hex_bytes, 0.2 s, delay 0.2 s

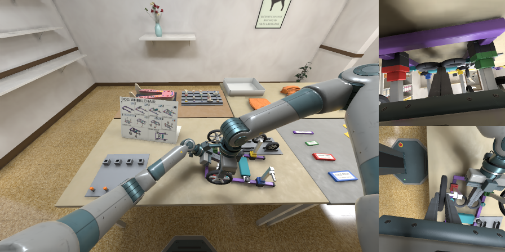R 139 533 266, 0 100 0, 12 0 99, 16. L 217 666 403, 88 46 -11, 13 0 99, 0. Base. Head 0 43. Camera 710, 0 68 73, 100 0 0

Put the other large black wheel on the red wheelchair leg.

8008B8800800800800FF3800800800800800800F5F800800800800800
